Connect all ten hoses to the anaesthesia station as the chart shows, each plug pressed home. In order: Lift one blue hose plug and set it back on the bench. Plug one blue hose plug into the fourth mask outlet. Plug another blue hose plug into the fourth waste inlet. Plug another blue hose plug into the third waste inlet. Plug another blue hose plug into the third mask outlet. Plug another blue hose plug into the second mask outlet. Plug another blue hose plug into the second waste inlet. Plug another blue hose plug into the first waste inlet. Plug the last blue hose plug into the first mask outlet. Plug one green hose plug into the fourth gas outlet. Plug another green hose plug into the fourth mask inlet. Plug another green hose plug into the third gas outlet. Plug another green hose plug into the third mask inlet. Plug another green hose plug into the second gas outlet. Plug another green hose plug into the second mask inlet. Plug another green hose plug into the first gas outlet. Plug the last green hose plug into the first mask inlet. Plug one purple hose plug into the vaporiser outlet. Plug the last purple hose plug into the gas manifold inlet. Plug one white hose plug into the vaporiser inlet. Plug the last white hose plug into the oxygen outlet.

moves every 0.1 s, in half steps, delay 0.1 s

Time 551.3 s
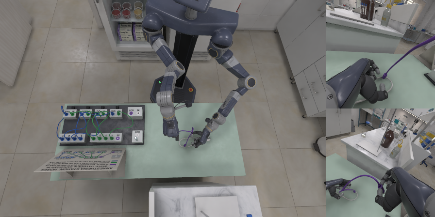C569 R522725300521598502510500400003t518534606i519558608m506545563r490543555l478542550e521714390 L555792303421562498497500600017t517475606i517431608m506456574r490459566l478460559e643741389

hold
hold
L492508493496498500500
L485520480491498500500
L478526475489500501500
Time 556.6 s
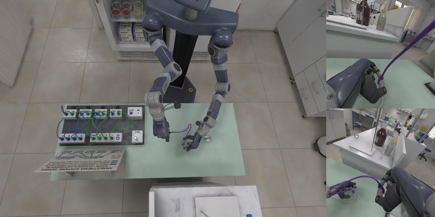C569 R510725298533595500500500400003t518533607i518558608m506545563r490543555l478542550e515714387 L539788293422561489493508599003t519467607i518443609m507455563r490457556l478459551e614770394

R411498494498520479500 L433420492504488498500
R412498491495520478500e457494486 L432422490504486498500
R412498491495520478500e455490487 L430422491504486498500
R412496491496520479500 L430424491505486497500
R412496491496520479500 L433424492505486497500
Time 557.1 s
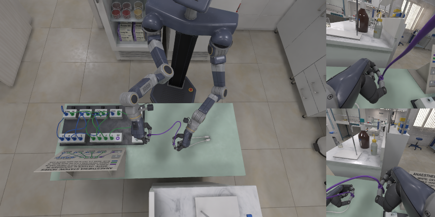C569 R485724295551585489480500402003t518533607i518558608m506545563r490543555l478542550e504713384 L520766290425564482481505598003t519467607i518443609m507455563r490457556l478459551e603764381

R412496491493522479500 L433422492504488498500e447440444
R412498491492522480500 L432422490504488498500t500482489
R415498492492520480500 L433424492504488498500
R415498492492520480500 L433424492504488498500
R415498492490520480500 L433422492504486498500
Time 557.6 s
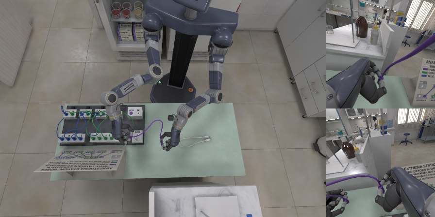C569 R461723291564572473461500408003t517533607i518558608m506545563r490543555l478542550e489712382 L501746287429566476469501595003t518467607i518443609m507455563r490457556l478459551e587748366

R415498492490520480500 L433422492505486497500e420414476
R417498491488520481500 L435422491505488497500e420408485
R432496495490516485500 L447436493502490499500e433426496
R453498497493512490500i502491494 L463456499503492501500
R479496499495508496500t501506497i502491495 L484476499
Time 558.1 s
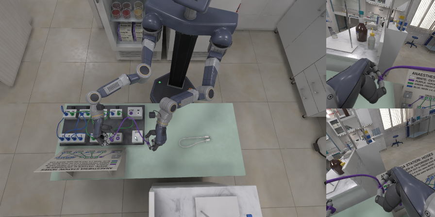C569 R439723287569557456446500416003t517533607i518558608m506545563r490543555l478542550e474711383 L483726284433569471459498591003t518467607i518443609m507455563r490457556l478459551e566726361

L498490501
R505498502
Rt500506497
hold
hold
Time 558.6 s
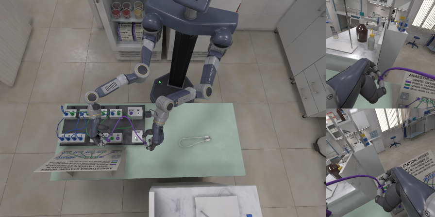C569 R436722287569554452443500418003t518533606i519558608m506545563r490543555l478542550e473712383 L481723284434569471457497590003t518467607i518443609m507455563r490457556l478459551e563723362

hold
R505498504 L507500501
hold
hold
hold
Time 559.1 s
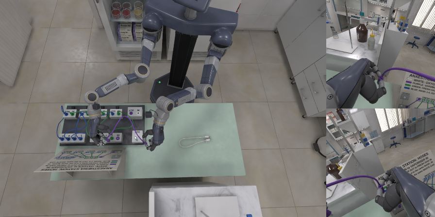C569 R436723287569555452443500418003t518533606i519558608m506545563r490543555l478542550e473712383 L481723284434569471457497590003t518467607i518443609m507455563r490457556l478459551e563723362

R504498503
B501498493
B502493478
B503488461
B505485449
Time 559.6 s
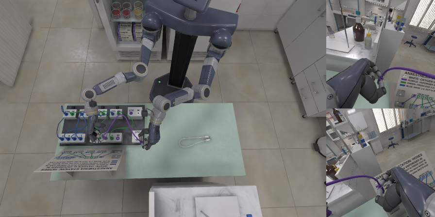C569 R427722292566555449439500421003t518533606i519558608m506545563r490543555l478542550e469712385 L472723286432569474461497592003t518467607i518443609m507455563r490457556l478459551e559723361

B505483444
B505484447
B504487459
B502493476
hold
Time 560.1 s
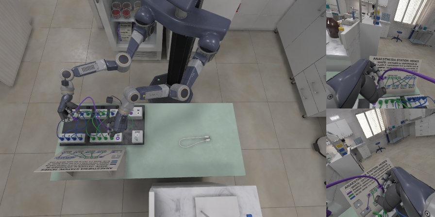C569 R387723317556554438426500433003t517533606i519558608m506545563r490543555l478542550e447712400 L430723303429569487479497598003t518467607i518443609m507455563r490457556l478459551e530723360

hold
hold
hold
hold
hold
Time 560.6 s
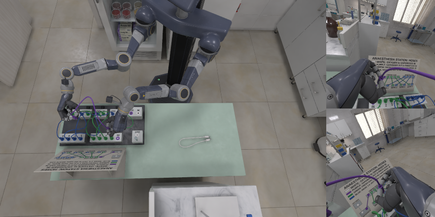C569 R388723317556555437425500433003t517533606i519558608m506545563r490543555l478542550e446712402 L431723303429569487479497598003t518467607i518443609m507455563r490457556l478459551e529723360

hold
hold
hold
hold
hold
R503504503 L503526503
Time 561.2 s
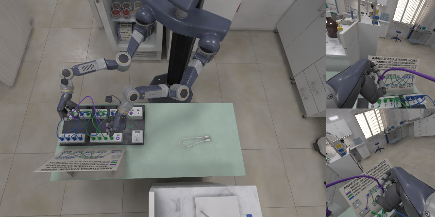C569 R387723317556555437425500433003t517533606i519558608m506545563r490543555l478542550e446712402 L431723303429569487479497598003t518467607i518443609m507455563r490457556l478459551e528723360

R503512503 L503556503
R503520503 L501582502
R503522503 L501598502
R503524503 L500604503
R501524504 L500604503e515544511
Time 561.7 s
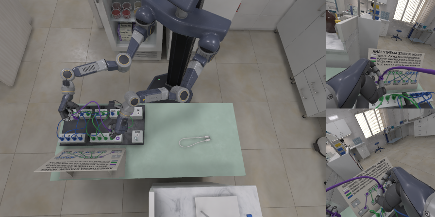C569 R387727317556555438426500433003t517533606i519558608m506545563r490543555l478542550e446714401 L431740303429569487479497598003t518467607i518443609m507455563r490457556l478459551e531733362

R501524504 L503604503498502501500
R501524504 L504604502
R503524503 L501604502
R503522503 L500600503
R503518503 L503578503
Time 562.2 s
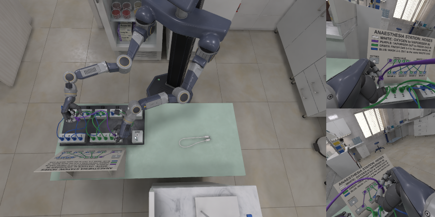C569 R387734318556555437425500433003t517533606i519558608m506545563r490543555l478542550e447718402 L430770303428569487480497598003t517467607i518443609m507455563r490457556l478459551e534746366

R503512503 L504552505
R504504502 L504524502
R504500502
hold
hold
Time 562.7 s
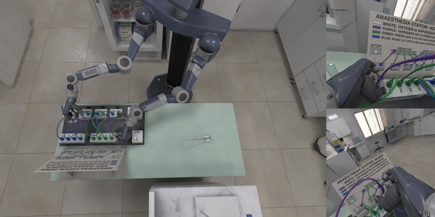C569 R387738318556555437425500433003t517533606i519558608m506545563r490543555l478542550e447720402 L430783304428569487480497598003t517467607i518443609m507455563r490457556l478459551e534750369

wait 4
L501496502
hold
hold
hold
L501508502498500504500
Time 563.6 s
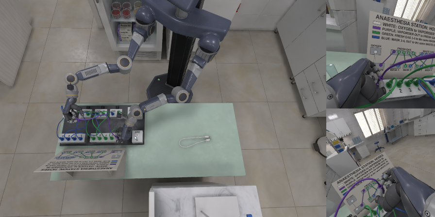C569 R387738318556555437425500433003t517533606i519558608m506545563r490543555l478542550e447720402 L430783304428569487480497598003t517467607i518443609m507455563r490457556l478459551e534749369

L501516502495500510500
R503498503 L503516503
L503510503500500503500
L503508503
L503508503e497494497
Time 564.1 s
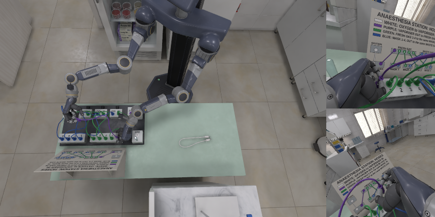C569 R387737318556555437425500433003t517533606i519558608m506545563r490543555l478542550e447720402 L430786304425565486480498598003t517467607i518443609m507455563r490457556l478459551e534752370

Rt501506498 L501506502
hold
hold
L504502502
hold
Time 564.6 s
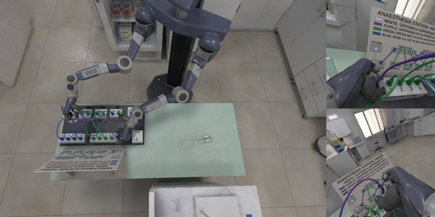C569 R387737318556555437425500433003t518533607i519557608m506545563r490543555l478542550e447720402 L429787304425565486480498598003t517467607i518443609m507455563r490457556l478459551e534751369

Lt502483490i503517489
L504502502502500493500t502485492i503515491
L504504502502500487500t502487493i503513492
L504506502503500485500t501489494i501512493
L505508503502500487500
